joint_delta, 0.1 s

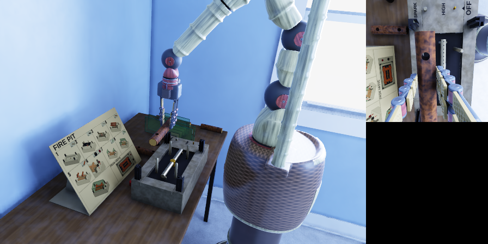R joints -17 -3 35 108 -2 39 -80, 459 129 275, 2 -2 -100, -99 -16 -1, 33. Torso joints 283. Base. Camera -61 1087 793, 38 -82 -43, -89 -45 8

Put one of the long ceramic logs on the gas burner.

R487527532502507439508467 B500500500
